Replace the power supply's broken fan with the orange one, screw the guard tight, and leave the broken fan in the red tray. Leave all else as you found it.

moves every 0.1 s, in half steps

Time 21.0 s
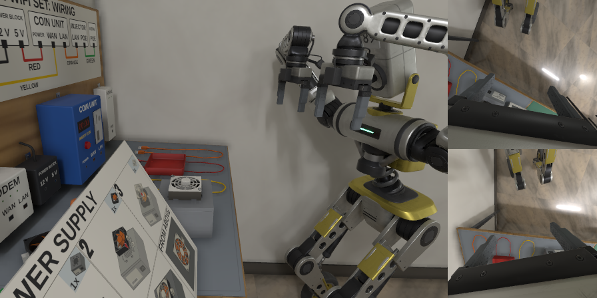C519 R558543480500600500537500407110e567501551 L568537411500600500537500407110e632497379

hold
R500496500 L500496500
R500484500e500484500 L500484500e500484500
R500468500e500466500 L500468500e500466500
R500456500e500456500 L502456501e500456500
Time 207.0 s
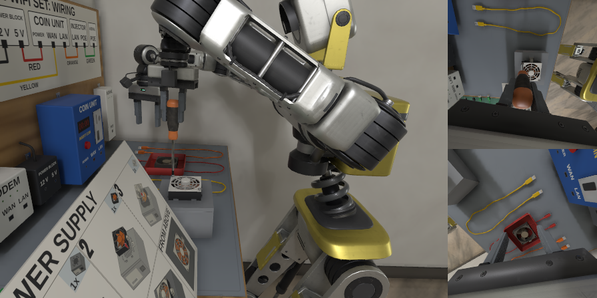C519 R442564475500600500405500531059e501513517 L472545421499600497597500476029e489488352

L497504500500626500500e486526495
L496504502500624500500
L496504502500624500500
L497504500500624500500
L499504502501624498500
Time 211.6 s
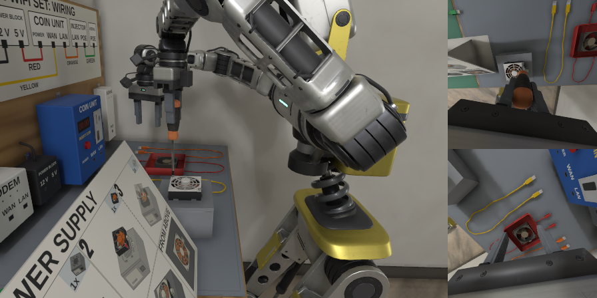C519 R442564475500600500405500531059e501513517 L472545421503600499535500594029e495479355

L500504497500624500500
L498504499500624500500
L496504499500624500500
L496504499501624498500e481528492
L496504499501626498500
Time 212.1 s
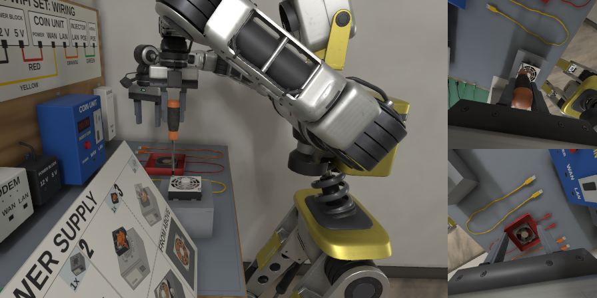C519 R442564475500600500405500531059e501513517 L472545421500600497600500510029e490487353

L497504500500626500500
L497504500500624500500
L497504500500624500500
L497504500500624500500e486524492
L496504502500624500500
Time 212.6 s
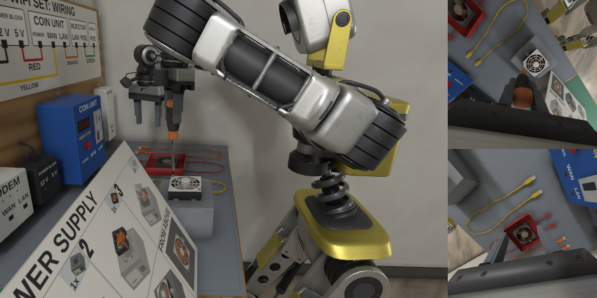C519 R442564475500600500405500531059e501513517 L472545421498600498552500414029e486494351

L496504502500624500500
L499504502501624498500
L499504502501624498500
L499504502500624500500e491526496
L500504503500616500500
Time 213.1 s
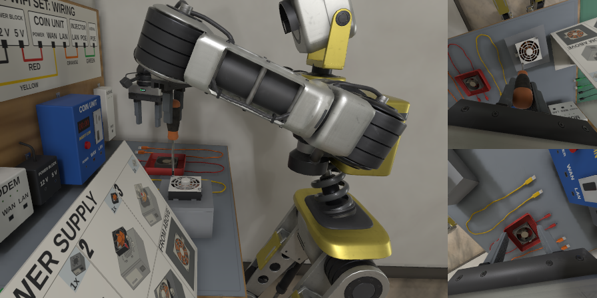C519 R442564475500600500405500531059e501513517 L471545421498600501446500416029e483501350

L500504500500574500500
L500504500500530500500
hold
hold
L498496499
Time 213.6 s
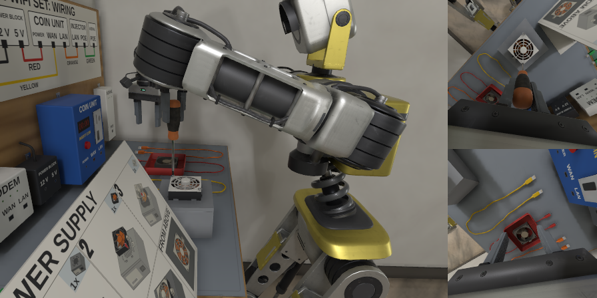C519 R442564475500600500405500531059e501513517 L472545421498600502421500438029e482502350

L498490499500492500500
L498490499500450500500
L500494500502406501500e510474500
L500498500502384501500
L498498499502378501500
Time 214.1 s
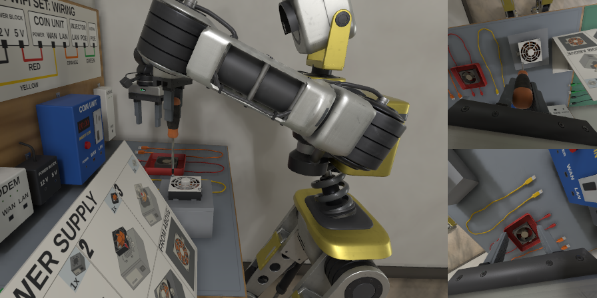C519 R442564475500600500405500531059e501513517 L471544421497600501478500403029e484498350

L498500499500378500500
L500500497500378500500
L501500498502378501500e515470503
L501498498502378501500
L501498498500378500500
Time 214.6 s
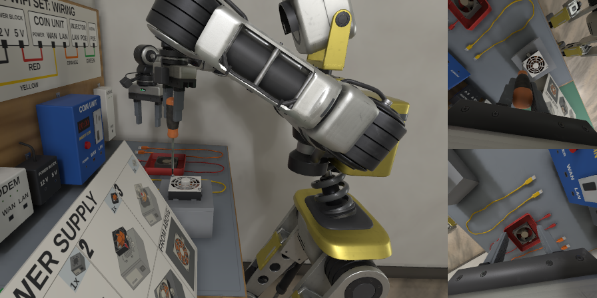C519 R442564475500600500405500531059e501513517 L471544421498600498578500437029e487491351

L501500498500378500500
L501500498502378501500e517472504
L503500500502378501500
L502500501500378500500
L502500501500378500500
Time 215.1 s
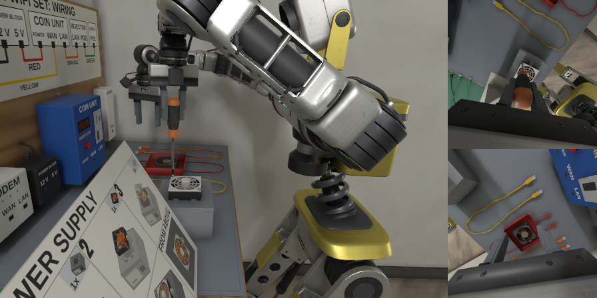C519 R442564475500600500405500531059e501513517 L472544421502600498590500543029e491485353

L502498501500378500500e523466509
L502498501499378502500
L502498501499378502500
L502500501502378501500
L500500500502378501500
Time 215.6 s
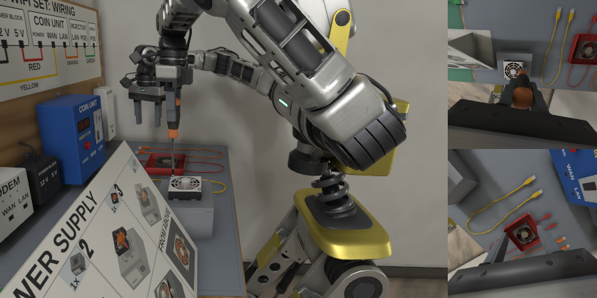C519 R442564475500600500405500531059e501513517 L472544421502600500501500600029e497477355

L499500502500378500500e533468519
L500500503500378500500
L500500503500386500500
L500506500500428500500
L498512499500482500500
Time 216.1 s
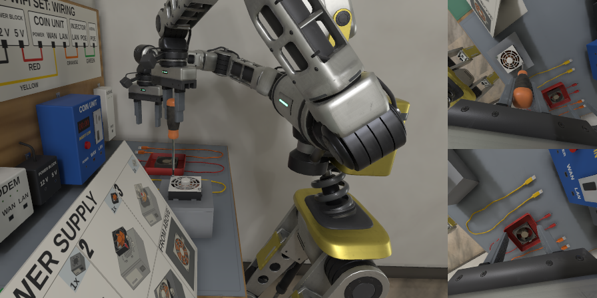C519 R442564475500600500405500531059e501513517 L472545421502600502424500565029e505470360

L500510500500546500500
L501506498500594500500
L501504498498618499500
L500504497500624497500
L500504497500626497500e469532485
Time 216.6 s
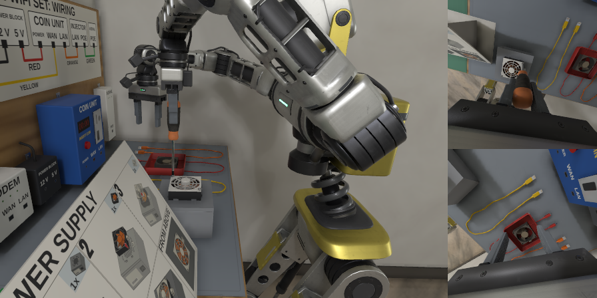C519 R442564475500600500405500531059e501513517 L472545421503600500502500600029e498476356

L500504497501624498500
L500504497500624500500
L497504498500624500500
L497504498500624497500
L496504499500624497500e480530493
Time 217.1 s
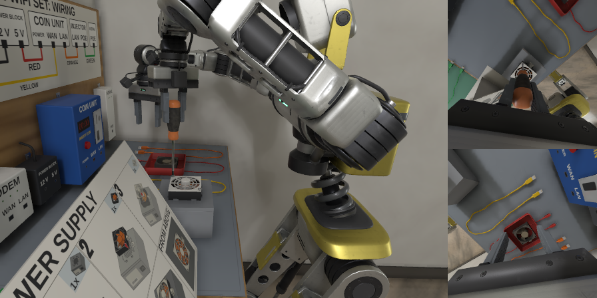C519 R442564475500600500405500531059e501513517 L472545421501600497591500542029e491484353

L497504500500624500500
L497504500500624500500
L497504500500626500500
L497504500501626498500
L497504500501624498500e487524491
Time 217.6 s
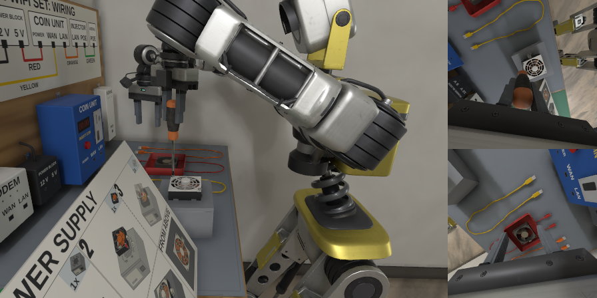C519 R442564475500600500405500531059e501513517 L472545421498600497577500436029e487491352

L497504500500624500500
L499504502500624500500
L499504502500624500500
L499504502501624498500
L499504502500624497500
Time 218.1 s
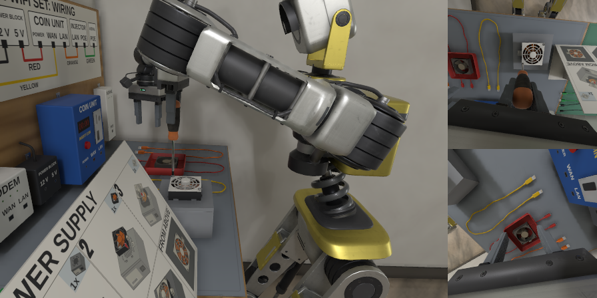C519 R442564475500600500405500531059e501513517 L471545421497600500476500403029e484498350

L499504502498624499500e491524496
L500504503500616500500
L500504500500576500500
hold
hold
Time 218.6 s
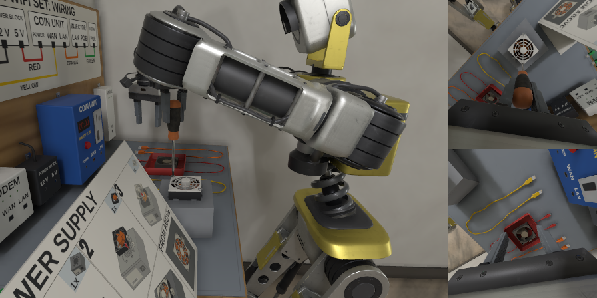C519 R442564475500600500405500531059e501513517 L472545421498600502422499438029e482502350

hold
L500496500
L498490499500494500500
L498490499500452500500
L498494499500406500500
L498498499502382501500e512472501
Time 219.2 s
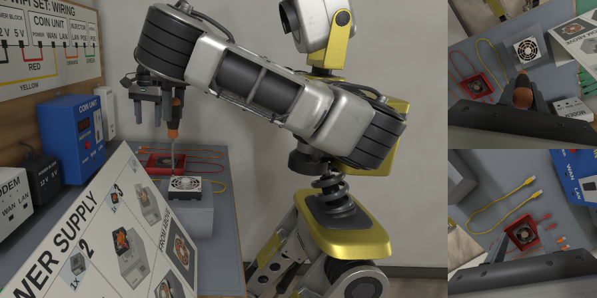C519 R442564475500600500405500531059e501513517 L471544421498600501457499410029e483500350

L498500499502378501500
L500500497502378501500
L500500500502378501500
L501500498500378500500e513472507
L501498498500378500500
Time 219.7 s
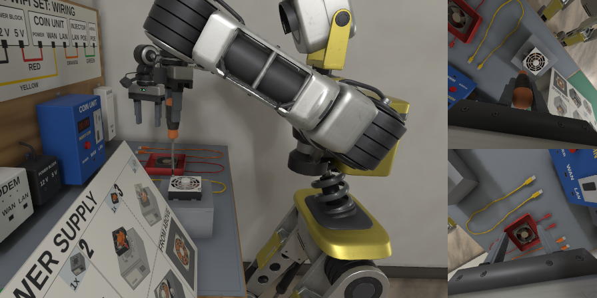C519 R442564475500600500405500531059e501513517 L471544421498600498562499422029e486493351

L501498498502378501500
L501500498502378501500
L501500498502378501500e518472506
L503498500500378500500
L502498501500378500500
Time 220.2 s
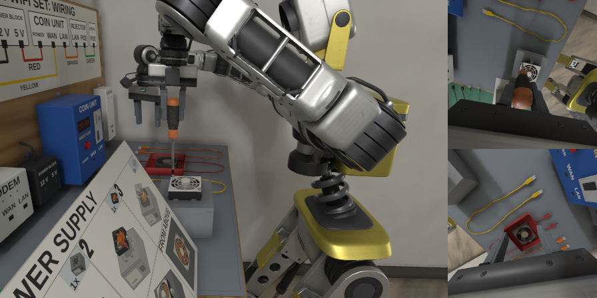C519 R442564475500600500405500531059e501513517 L472544421501600497598500522029e490486352

L502500501500378500500
L502500501500378500500e521468508
L502498501500378503500
L502498501500378503500
L502500501500378500500
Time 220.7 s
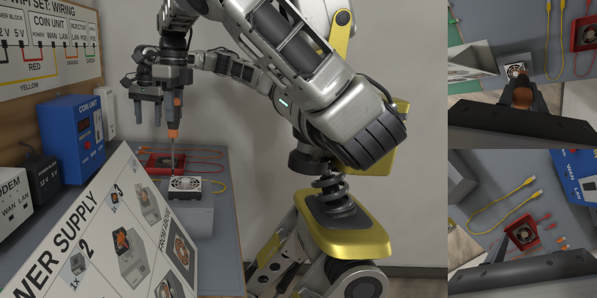C519 R442564475500600500405500531059e501513517 L472544421502600499523500597029e496478355

L499500502500378500500e531470515
L499500502500378500500
L502498501500378500500
L500500500500386500500
L499508502500428500500
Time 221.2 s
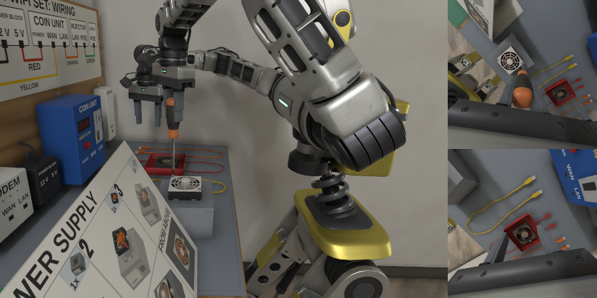C519 R442564475500600500405500531059e501513517 L472544421502600502426500568029e504471359

L500514500500480500500
L500510500500540500500
L501504498500586500500e477520488
L500504497498608499500
L500504497500612500500
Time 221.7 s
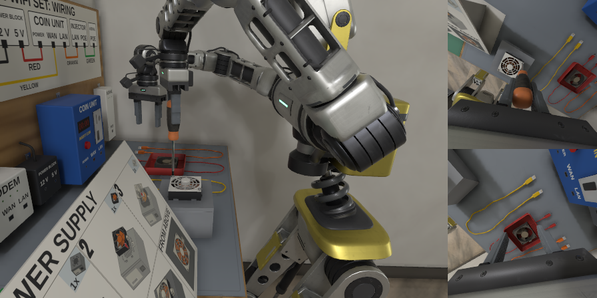C519 R442564475500600500405500531059e501513517 L472545421502600500474500596029e501474357

L500504497500614500500
L498504499500614500500
L497504498498612499500
L497504498498612499500e477526491
L497504498501614498500
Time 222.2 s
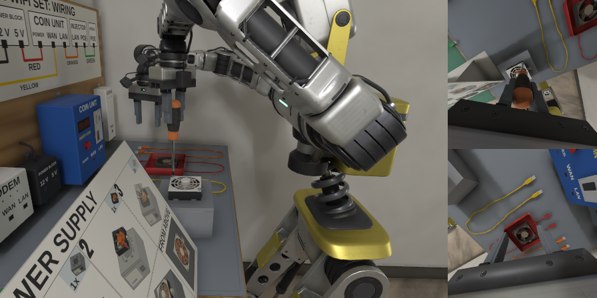C519 R442564475500600500405500531059e501513517 L472545421502600498567500574029e494481354

L497504498500614500500
L497504498500614500500
L496504499500614500500e483526493
L497504500500616500500
L497504500500608500500
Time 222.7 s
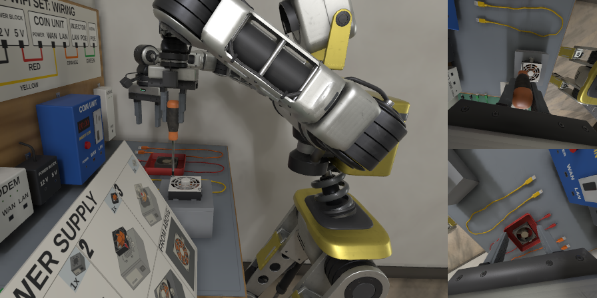C519 R442564475500600500405500531059e501513517 L472545421499600497599500483029e489488352

L497504500500572500500
hold
hold
hold
L500502500500500500500
R499498494496498502500 L500496500500494500500
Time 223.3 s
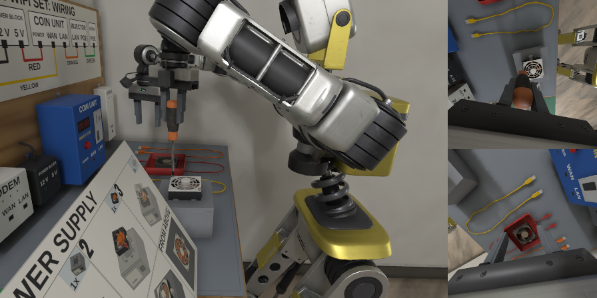C519 R442564475500600500405500531059e501513517 L472545421499600497594500465029e488490352

R504486466473494507500 L500480500
R513472438448488514500 L498462499500502500500
R516462426436486518500 L489456487499522502500
R516462423434486517500 L474464474500546500500
R514462419433484514500 L459482458500574500500e493512465
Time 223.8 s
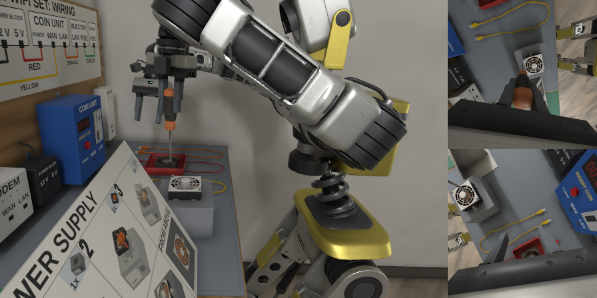C519 R445557461491590458402500522059e509518523 L469538418498600497588500452029e489488350

R517462418432484513500 L448500448500594500500e489524457
R517464418430484512500 L445510443500604500500e485532455
R517466421430484509500 L445510446498602499500e488534459
R518468420429484506500 L454508455498588499500e491528469
R517470421430484504500 L466506466498568499500e495520477
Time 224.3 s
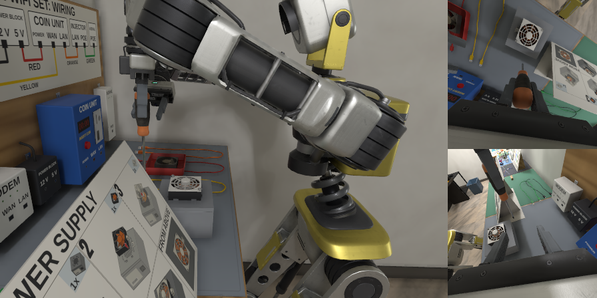C519 R450548439494548413400500507059e513527526 L456539405497600499521500402029e486496340

R517470421430484502500 L480504480500540500500
R515474424436484501500 L493502493
R511486427458492500500
R506498426483498500500e465520473 L502498501
R505504425
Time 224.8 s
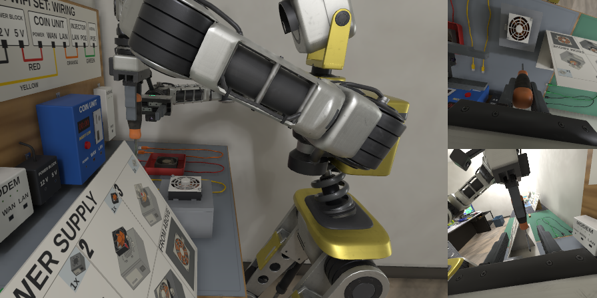C519 R453543419503506400400500497059e506538521 L453539402497600500503500400029e485497338

R504504426
R503506431
R503504438
R501502454
R501502471
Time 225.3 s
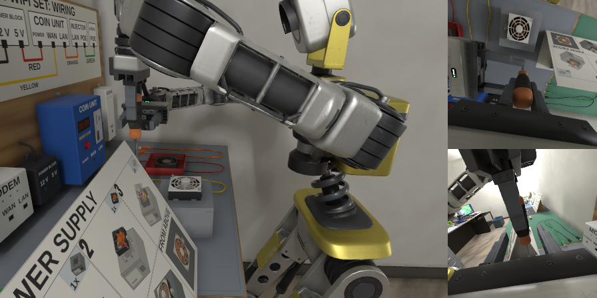C519 R454544402503506400400500497059e497540513 L453539402497600500503500400029e485497338

R501502488
R500500497500500500460
R500500500500500500460
R500500500500500500461
hold
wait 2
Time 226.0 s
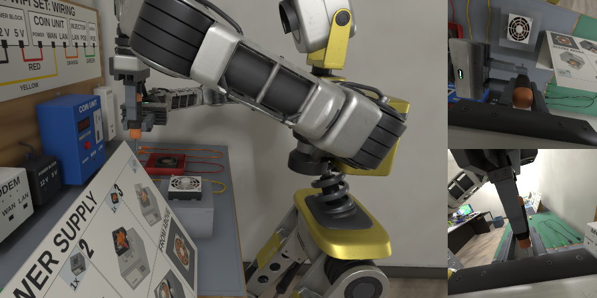C519 R454544400503506400400500497029e497541512 L453539402497600500503500400029e485497338

L500500500500500500531
hold
hold
hold
L500478500500500500515
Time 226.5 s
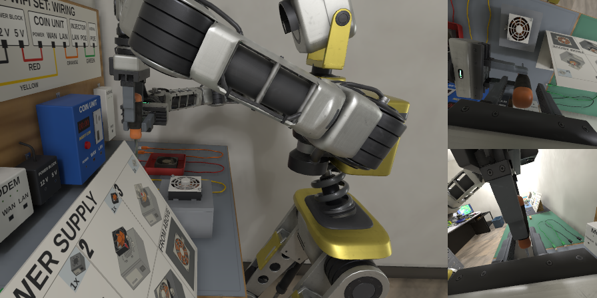C519 R454544400503506400400500497029e497541512 L453539402497600500503500400073e485497338

L500438500
L500408500500500500515
L500400500e529442528
L502422501e529448525
L502462501
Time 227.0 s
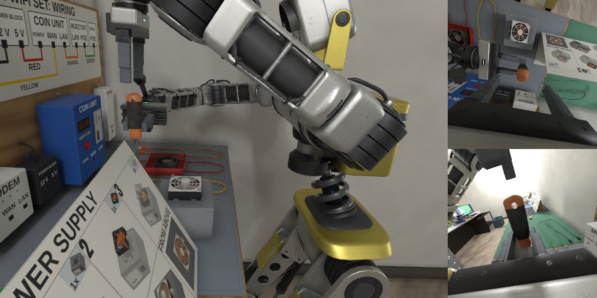C519 R454544400503506400400500497029e497541512 L453518402497600500503500400090e490486343

L500492500
hold
hold
R498504523507504500500 L551502494e519478467
R493510544517512500500 L603504487500500497500e532468442
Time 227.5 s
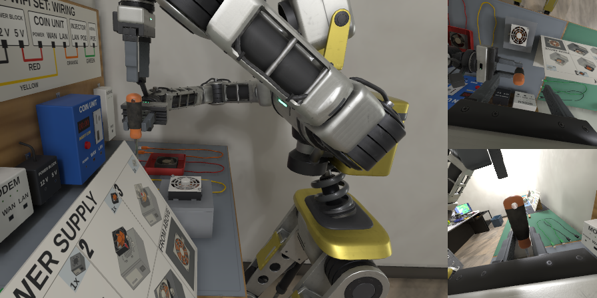C519 R453545404501510400400500499029e497540513 L460518401498600500503500400090e492484342

R489520546534518500500 L629504484e533472437
R482532536550524496500 L620504487501500496500e526482450
R473538527560526491500 L575504492
R472538522564528489500e488386479
R472540519569530486500e476378451 L504500501
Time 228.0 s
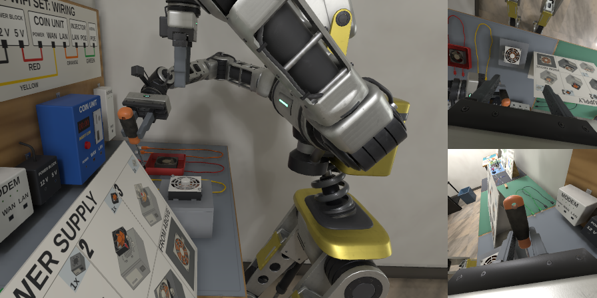C519 R448554412483556419402501521029e499517516 L480519399499600500503500400090e498480331

R470544518573532481500e468372421
R468544521574534476500e466380397
R469546522571538472500e463404377
R469548522566544466500 L498500499
R467552518561548463500
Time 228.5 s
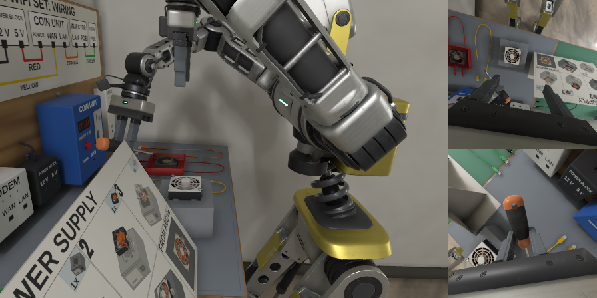C519 R439566417485596475416501554029e490490489 L480519399500600500503500400090e498480331

R463560513542556469500e450526395
R458568507524564480500e455558436
R450580508509574487500e457578457
R444588506505582489500e461586452
R448594504505578489500e470586446
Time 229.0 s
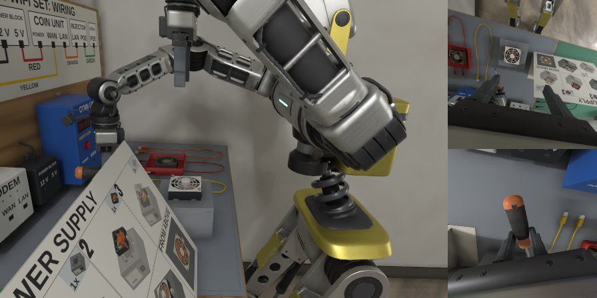C519 R426586420497600498466500594029e478505469 L480519399500600500503500400090e498480331

R456594503504566491500e476592451
R472594502501544496500e483588466
R487594501498520499500
R496572499
R498540499
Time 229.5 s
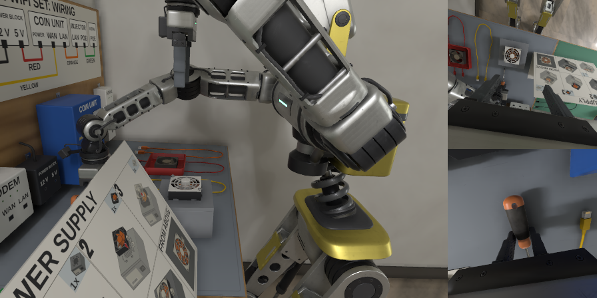C519 R421608420500600500492500600029e475525460 L480519399500600500503500400090e498480331

R500516500500500500500
R500504500500502500527
hold
hold
hold
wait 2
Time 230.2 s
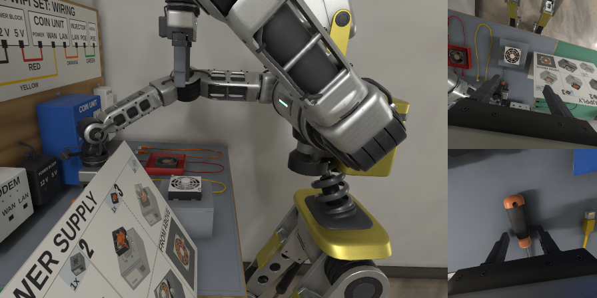C519 R421609420500600500493500600056e475526460 L480519399500600500503500400090e498480331

R500468500
R500436500500500500504
R500416500
R501416498500500500520
R500408500
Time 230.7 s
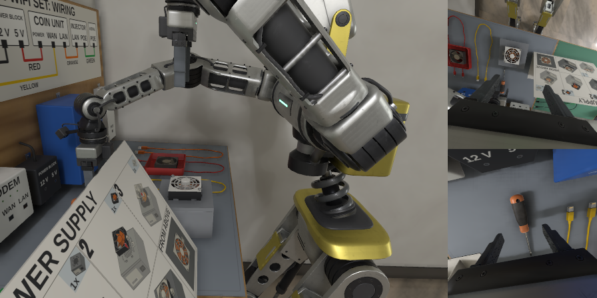C519 R421592420499600500493500600080e475517463 L480519399500600500503500400090e498480331

R500400500501498498520
R500394500
R500402500
R500438500
R500478500
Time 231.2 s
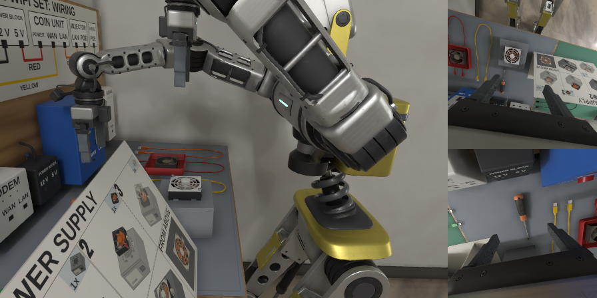C519 R421569420500600500492500600100e478505464 L480519399500600500503500400090e498480331

hold
R500502500
hold
hold
hold
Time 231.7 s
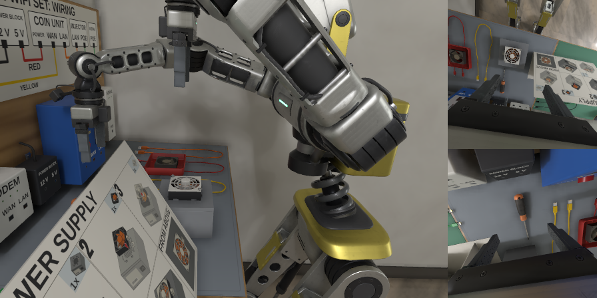C519 R421570420500600500492500600100e478505464 L480519399500600500503500400090e498480331

hold
hold
hold
hold
hold
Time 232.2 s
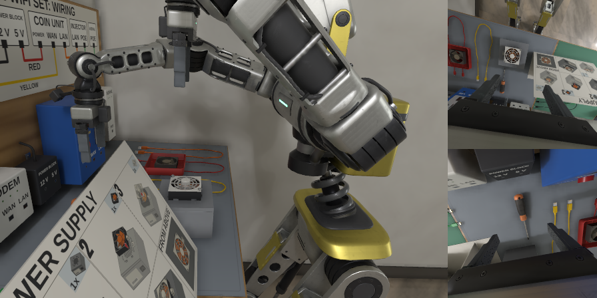C519 R421570420500600500492500600100e478505464 L480519399500600500503500400090e498480331

done
